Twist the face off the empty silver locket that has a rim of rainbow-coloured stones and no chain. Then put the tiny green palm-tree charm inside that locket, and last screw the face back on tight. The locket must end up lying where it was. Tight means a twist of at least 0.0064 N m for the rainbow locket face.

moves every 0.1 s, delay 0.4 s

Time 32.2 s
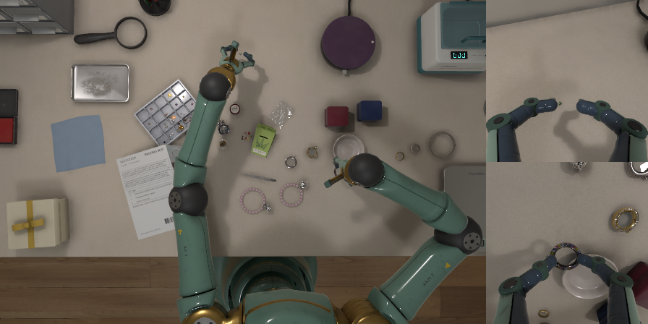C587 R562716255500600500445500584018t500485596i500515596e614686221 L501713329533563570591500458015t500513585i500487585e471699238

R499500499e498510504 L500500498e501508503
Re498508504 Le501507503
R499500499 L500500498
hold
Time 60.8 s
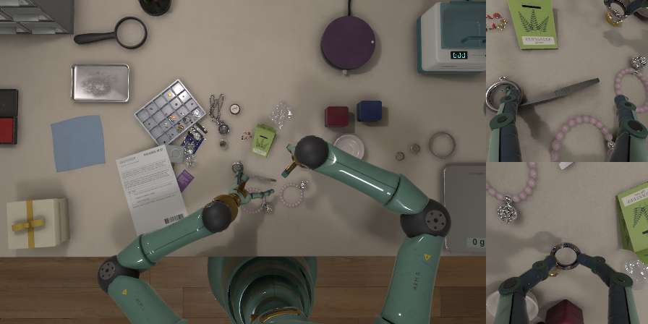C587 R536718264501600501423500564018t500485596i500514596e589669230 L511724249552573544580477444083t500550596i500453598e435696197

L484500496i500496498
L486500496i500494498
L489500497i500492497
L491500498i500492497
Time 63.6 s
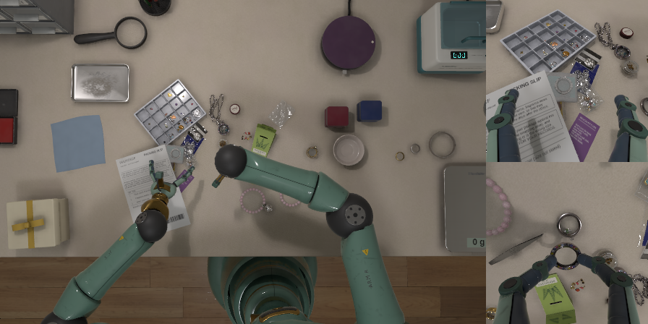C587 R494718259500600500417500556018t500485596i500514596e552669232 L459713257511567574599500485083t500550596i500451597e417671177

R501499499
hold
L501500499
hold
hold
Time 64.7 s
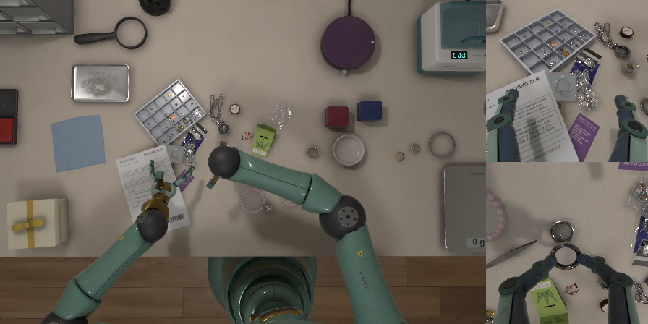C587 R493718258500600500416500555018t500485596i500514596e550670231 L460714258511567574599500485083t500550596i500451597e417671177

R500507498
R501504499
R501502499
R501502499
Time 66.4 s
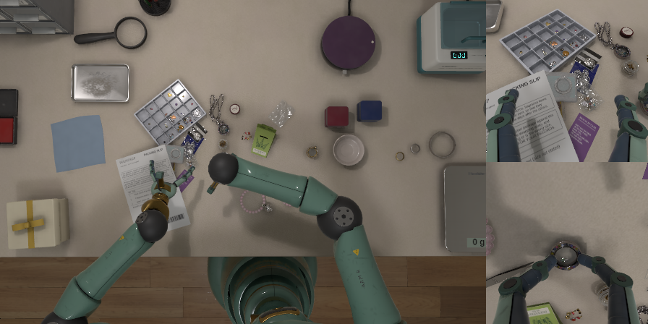C587 R492726255499600500415500553018t500485596i500515596e550674231 L460714257511567574599500485083t500550596i500451597e417671177

R501502498500553500500
R501501498500555500500
R501501498500556500500
R501501498500555500500
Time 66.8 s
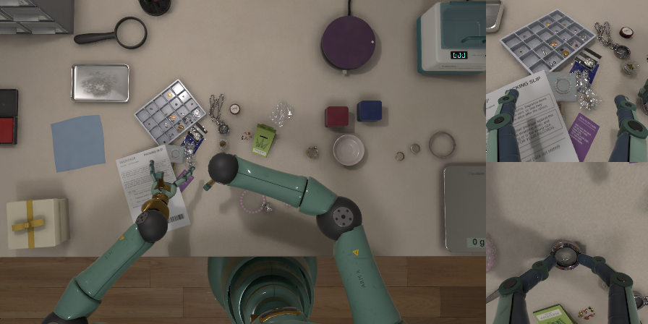C587 R492726256500600500439500579018t500485596i500515596e550674230 L460714258511567574599500485083t500550596i500451597e417671177

R501501499500555500500
R501501499500555500500
R500501498500555500500
R500501499500556500500
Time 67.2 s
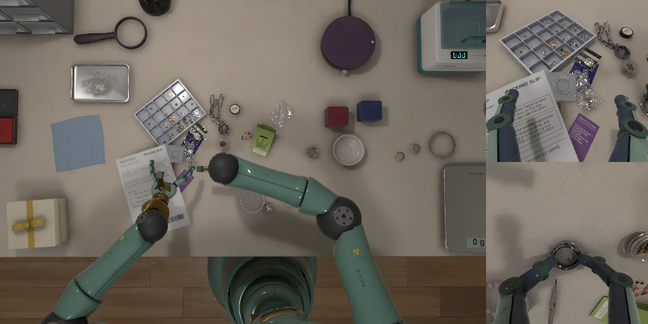C587 R492726255500600500515500599018t500486596i500515596e550675230 L460714257511567574599500485083t500550596i500451597e417671177

R501501499500556500500
R501501499500555500500e499509497
R501501499500555500500
R501501499500555500500
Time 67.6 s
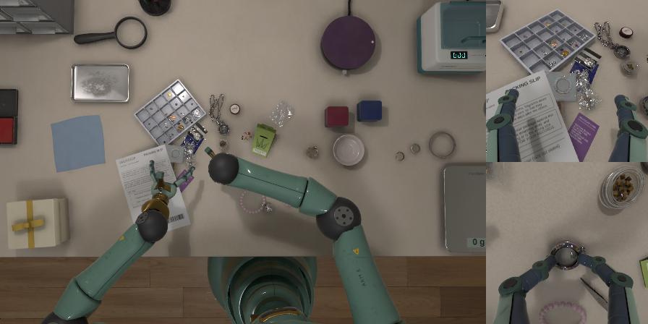C587 R492726255500600500582500558018t500486596i500515596e550676230 L460714257511567574599500485083t500550596i500451597e417671177

R501501499500555500500
R501501499500556500500
R501501499500556500500
R501501499500555500500
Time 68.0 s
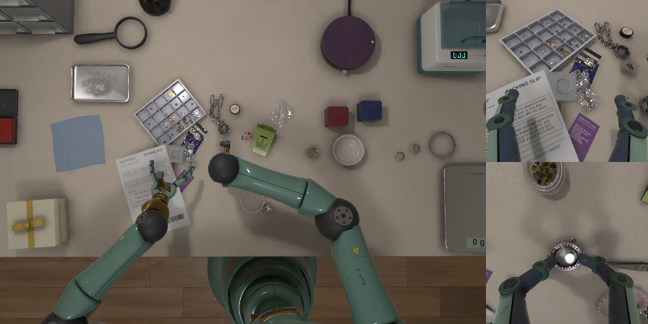C587 R492726255500600500598500481018t500486596i500515596e550679229 L460714257511567574599500485083t500550596i500451597e417671177

R501501499500555500500
R501501499500555500500
R501501499500555500500
R501501499499556500500
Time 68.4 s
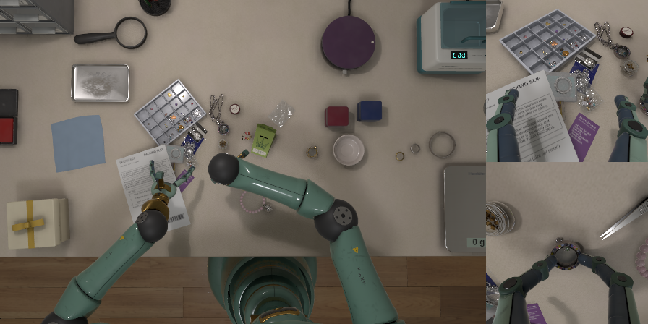C587 R492726255499600500554500416018t500486596i500515596e550681229 L460714257511567574599500485083t500550596i500451597e417671177

R502501499499556500500
R502501499500555500500e496509496
R502501499500555500500
R501501499500556500500
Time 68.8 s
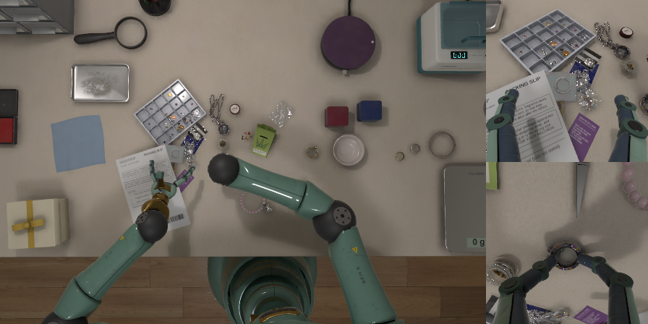C587 R492726255499600500476500403018t500486596i500515596e549683228 L460714257511567574599500485083t500550596i500451597e417671177

R501501498499556500500
R502501498499551500500
R502501498500532500500
R501501499500513500500
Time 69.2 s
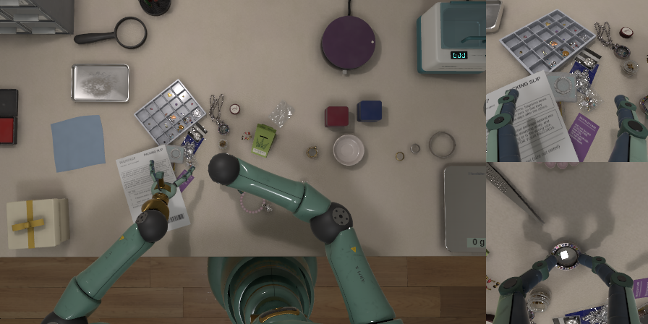C587 R492726256499600500413499450018t500486595i500515596e549686226 L460714257511567574599500485083t500550596i500451597e417671177

hold
hold
R501499499
R501497499500499500500t500507497i500487495
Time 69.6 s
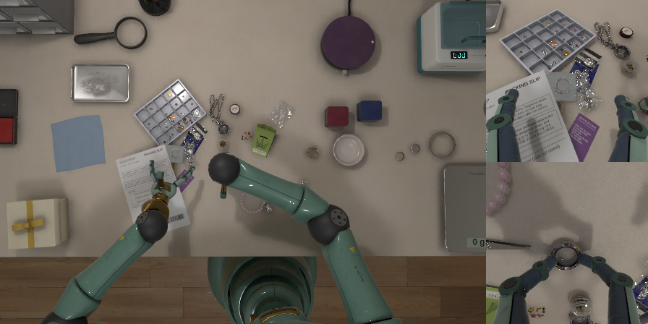C587 R492726255499600500400499507018t500486595i500515596e548688225 L460714257511567574599500485083t500550596i500451597e417671177

R501496499500492500500t500500499i500497499
R501495499501483500500t500494501i500505501
R501497499501471500500t500494501i500506501
R501499499500460500500t500494501i500507501
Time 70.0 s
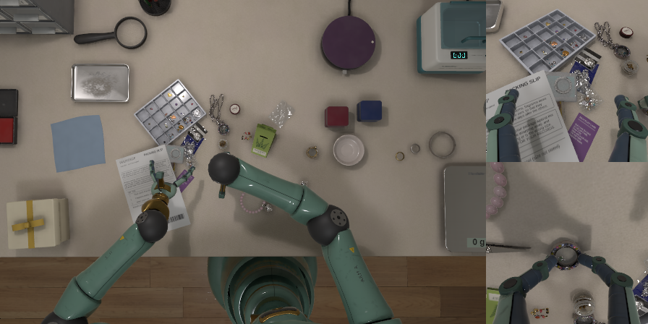C587 R492726255500600499400500508018t500486596i500515596e548687225 L460714257511567574599500485083t500550596i500451597e417671177

R501499499500455500500t500498500i500503500
R502499499500457500500
R501499499500472501500
hold
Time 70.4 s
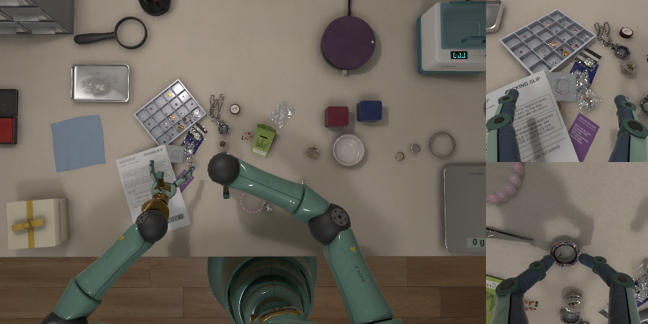C587 R492725255500600500403500475027t500480596i500518597e549685226 L460714257511567574599500485083t500550596i500451597e417671177

hold
hold
hold
R502499498
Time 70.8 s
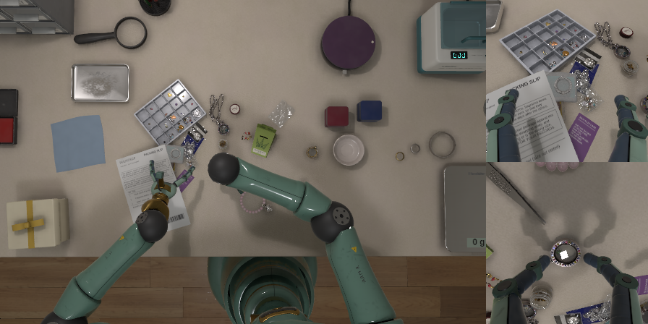C587 R492725256499600500427499432030t500479596i500520597e549684227 L460714257511567574599500485083t500550596i500451597e417671177

R503499498
hold
hold
R501499499
hold
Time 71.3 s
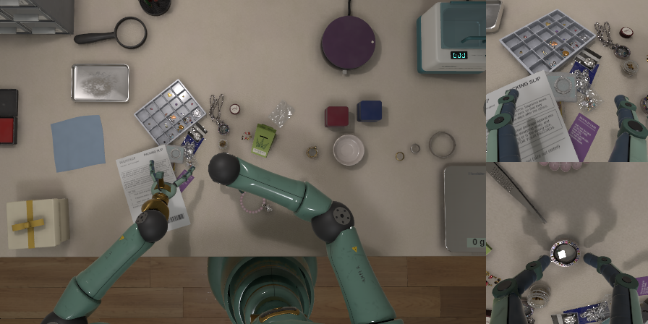C587 R493725255499600500427499432030t500479596i500520597e550684227 L460714257511567574599500485083t500550596i500451597e417671177

hold
R501502499500500499500
R501504500
R501503500
R501501499
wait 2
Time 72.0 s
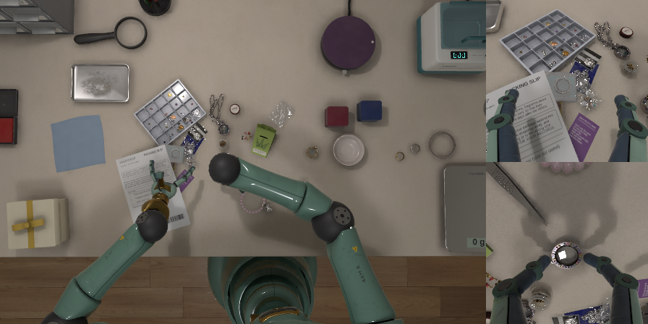C587 R493726256500600500427500432030t500479596i500520597e549684227 L460714257511567574599500485083t500550596i500451597e417671177

Rt500504500i500495500
hold
Rt500504500
Rt500503499i500495499
Rt500507498i500489497
hold
Rt500507498i500489497
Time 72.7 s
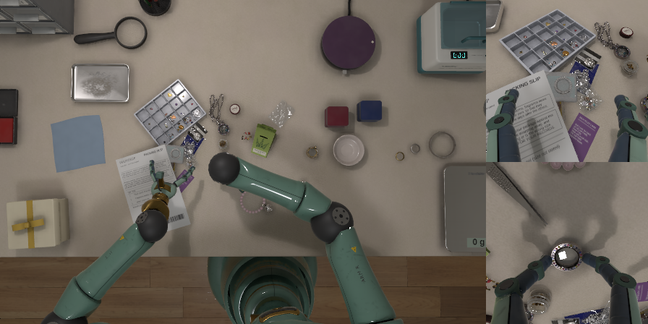C587 R493726256500600500427500432025t500482596i500518597e549684227 L460714257511567574599500485083t500550596i500451597e417671177

hold
Rt500506499i500489497
Rt500507498i500488496
Rt500508498i500487496
R501502499501501500500t500509497i500485494
R501502499501507500500t500510497i500483494
R501502499500516500500t500511496i500482493
R501502499500524500500i500481492
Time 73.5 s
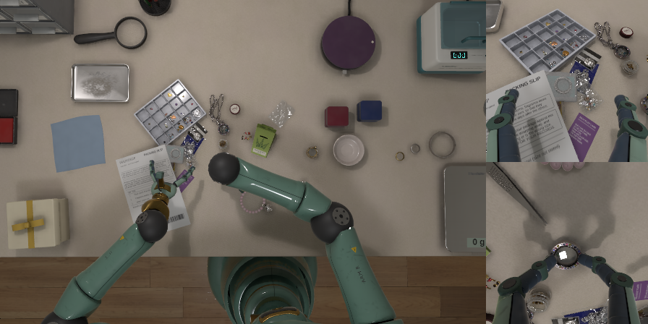C587 R493726256500600500427500432019t500485595i500515596e549684227 L460714257511567574599500485083t500550596i500451597e417671177

R502502499500530500500
R502502499500533500500
R501502499500533500500
R501502499500533500500e496508495
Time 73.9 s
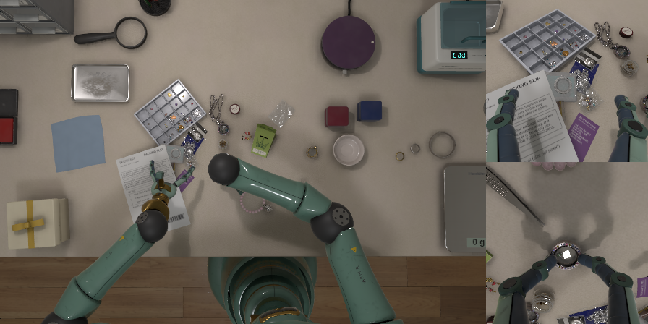C587 R492726256500600500417500444019t500485596i500515596e549685227 L460714257511567574599500485083t500550596i500451597e417671177

R502502498500532500500
R501502498500520500500
R501502498500508500500 L501499499
hold
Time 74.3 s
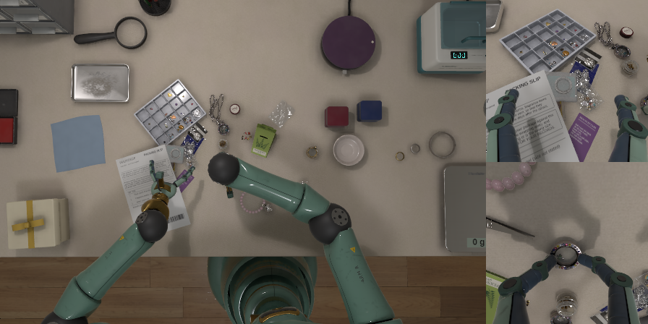C587 R492726256500600500401500488018t500485596i500514596e548687226 L460714257511567574599500485083t500550596i500451597e417671177

hold
R501500499i500482492 Lt500496501i500506500
R501497499t500507498i500488496 Lt500487500i500512500
R501491498t500497500i500501500
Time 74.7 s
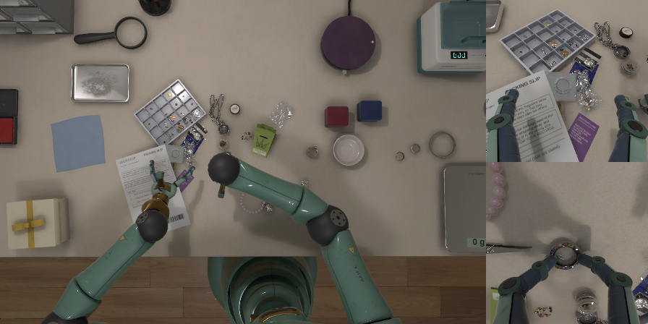C587 R493726256501600500401501512018t500485596i500514596e548688225 L460714257511567574599500485083t500550596i500451597e417671177

R502483498500499501500t500490501i500510501 Lt500490499i500510499
R505473499503497503500t500489501i500512501 Lt500493500i500510500
R511466499505494504500 Lt500494500i500511500
R526468500507492505500t500497500 Lt500495500i500505500
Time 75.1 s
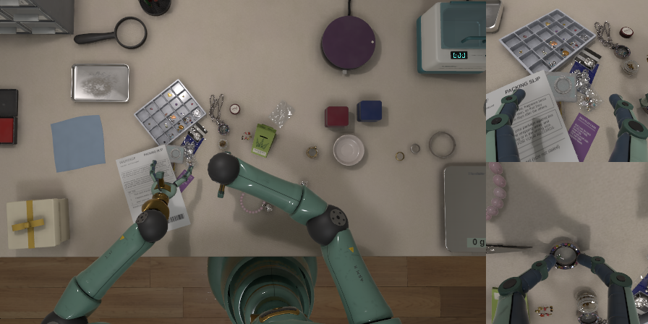C587 R493724256501600500401501513019t500484596i500514596e548687225 L460714258511567574599500485068t500539597i500461597e417671177

R540474500509490507500i500502500 Lt500495500i500504500
R549481501510490507500 Lt500494500i500503500
R552485501511490506500 L503499499500501500500t500501500i500507499
R552487500511489506500 L511501499500506500500t500501500i500502500
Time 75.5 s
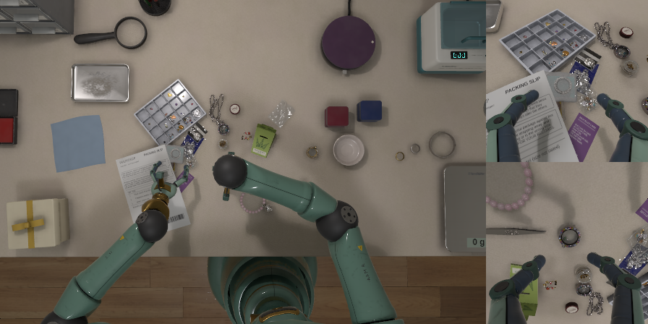C587 R498712256495600507400495504040t500474597i500525597e556685229 L460714257511567574599500485049t500532596i500471597e417671177

R551488500511489506500 L522503499500510500500t500499500i500501500e503508509
R550488501511490505500 L532505499500512500500t500493499i500506499
R548488501512490505500 L538505499501513500500t500496500i500499500
R543489501512490504500 L538506498501513500500
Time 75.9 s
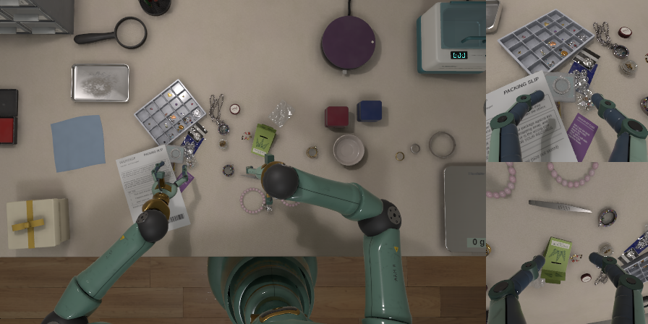C587 R519705257483596521402485487040t500474597i500525597e581687227 L462714258514567573598500482043t500530597i500476597e418672177

R538491500512491504500 L535505499501513500500
R532493500512491504500 L530504499501513499500
R527494500513491504500 L525504499502512499500
R521494500513491503500 L519503499502512499500
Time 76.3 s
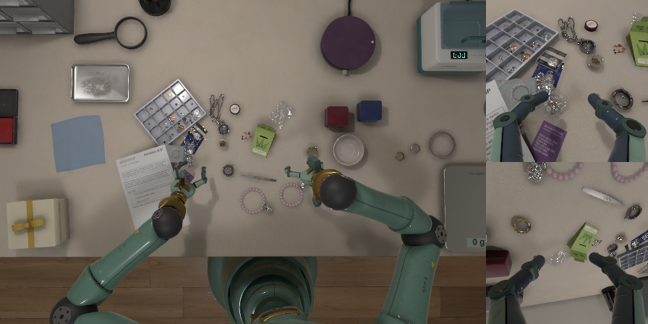C587 R539700258472590533406482469040t500474597i500525597e603687218 L477717257527566570593500464038t500525596i500476597e421679183

R516495500513492503500 L514501500502512499500
R509497499508495502500 L508500499
R503499499 L502500499501502500500
hold
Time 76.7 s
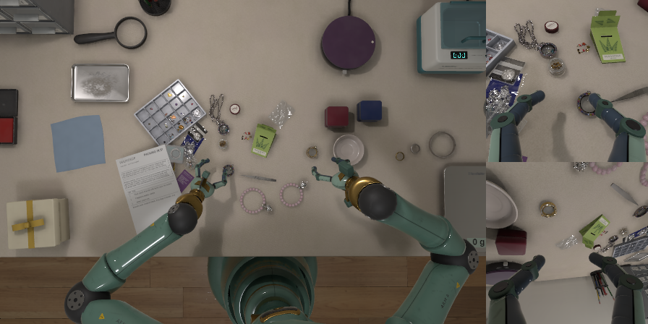C587 R551697258462581545413484454040t500474597i500525597e616686207 L488718257541564565585500447040t500525596i500475597e424684187

hold
hold
hold
hold
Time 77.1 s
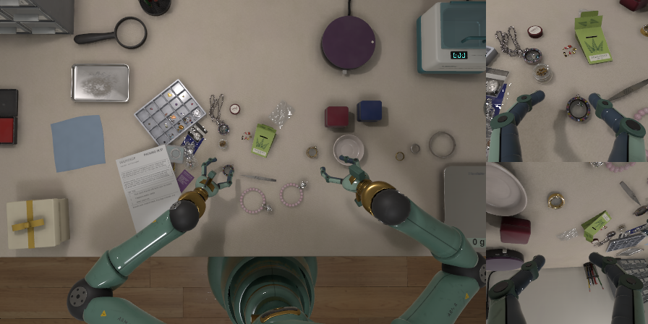C587 R553697259458577549415486449040t500474597i500525597e619685203 L490719257545563563581500442040t500525596i500475597e424684188

R499500499
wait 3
Lt500507500i500507500
Li500505502
Lt500507500
Lt500506500i500505501
Li500507500
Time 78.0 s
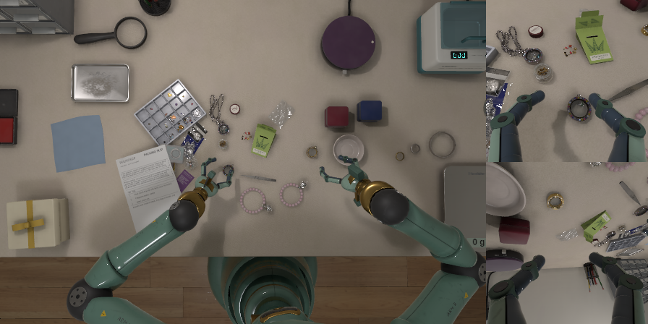C587 R552697259458577549415486449040t500474597i500525597e619686203 L490719257545563563581500442040t500525597i500475597e424684188

Lt500504500i500508499
Lt500503500i500508499
Lt500503500i500507499
Li500507499
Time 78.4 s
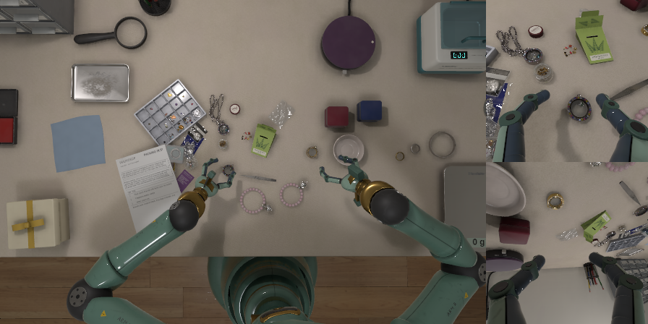C587 R552697259458577549415486449040t500474597i500525597e619686203 L490719257545563563581500442043t500534597i500481598e424684188

hold
hold
hold
L500508497
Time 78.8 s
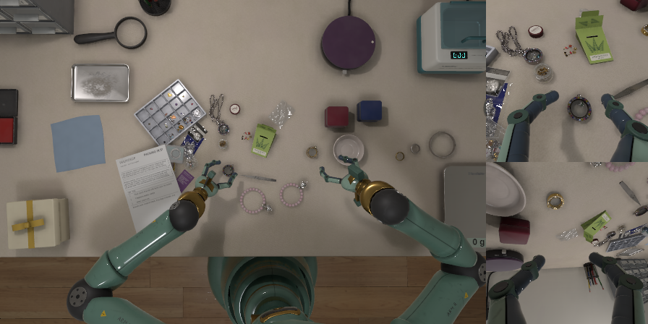C587 R552697259458577549415486449040t500474597i500525597e619686203 L490719257545563563581500442038t500538597i500489597e424684188

L500516496500499500500
L500518496500498500500
L501515497500498499500
L501511499
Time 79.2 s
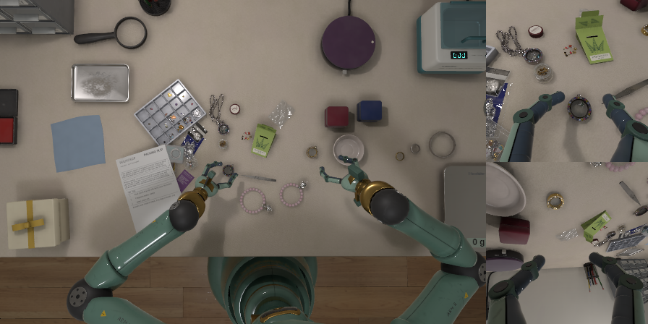C587 R552697259458577549415486449040t500474597i500525597e619686203 L490719257545563563581500442035t500539597i500493597e424685188

L500507499
L500504499
L500501499
hold
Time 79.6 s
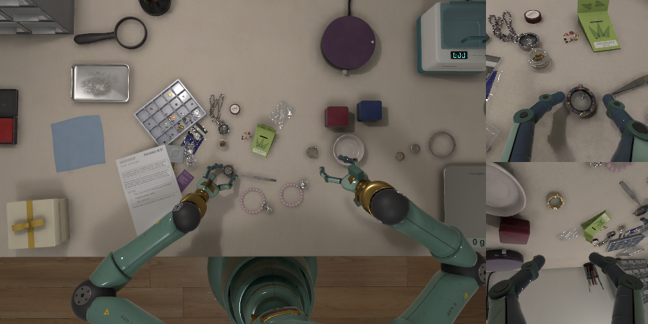C587 R552697259458577549415486449040t500474597i500525597e619686203 L490726256544563564583499444034t500539597i500493597e425689186

hold
Lt500490500i500505500
L500500499
hold
Lt500497499i500504498
Lt500493500i500510495
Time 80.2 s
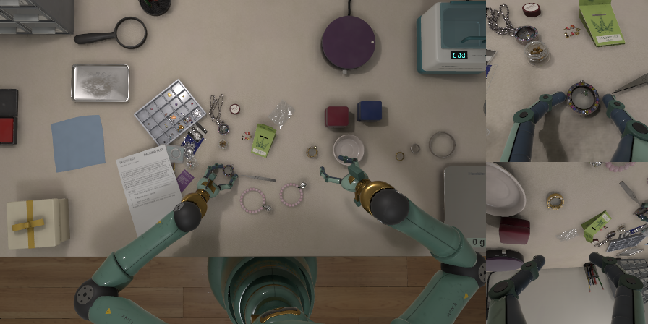C587 R553697259458577549415486449040t500474597i500525597e619686203 L490728256544563564583500444034t500539597i500494597e425689186

Lt500492500i500512494
Lt500491500
hold
hold
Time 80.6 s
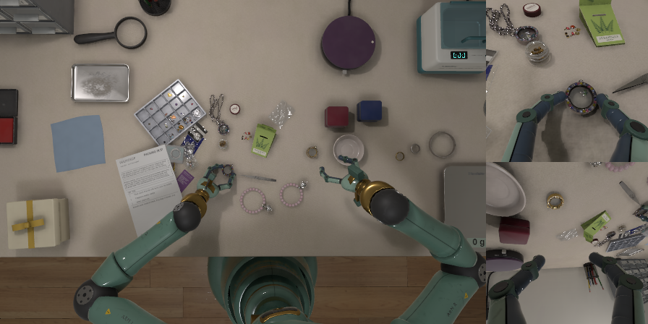C587 R552697259458577549415486449040t500474597i500525597e619686203 L490728256544563564583500444027t500532596i500494597e425689186

L501492499500498500500
L501482500500496501500
L504474508499491501500t500493500i500511495e504498512
L508472518499486500500t500495500i500508497
